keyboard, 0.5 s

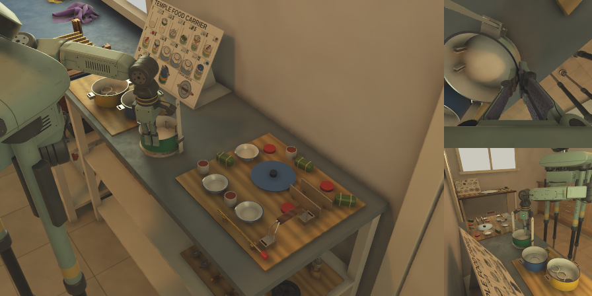R -219 895 1144, 0 100 1, -23 2 -97, 3. Base. Camera 1742, 0 63 78, 100 0 0

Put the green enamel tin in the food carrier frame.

> f4 z11
